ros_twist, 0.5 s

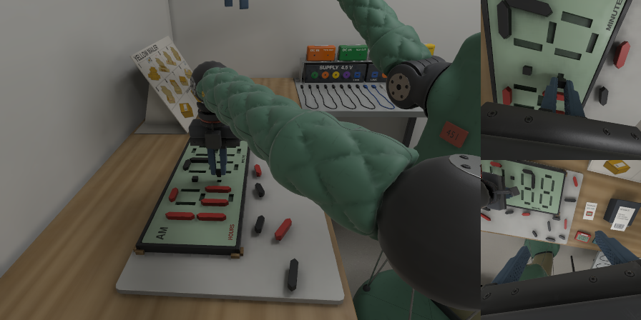R 555 -419 408, 0 0 -100, 0 -100 0, 110. L 682 -211 65, 0 0 -100, -91 41 0, 13. Camera 832 403 450, -28 -82 -50, -94 33 -3

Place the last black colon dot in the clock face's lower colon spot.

right_twist: {linear: {x: 0.000, y: 0.000, z: 0.000}, angular: {x: 0.00, y: 0.00, z: 0.00}}
right_gripper: {position: 0.110}
left_twist: {linear: {x: 0.003, y: -0.002, z: -0.038}, angular: {x: 0.00, y: 0.00, z: 0.00}}
left_gripper: {position: 0.000}
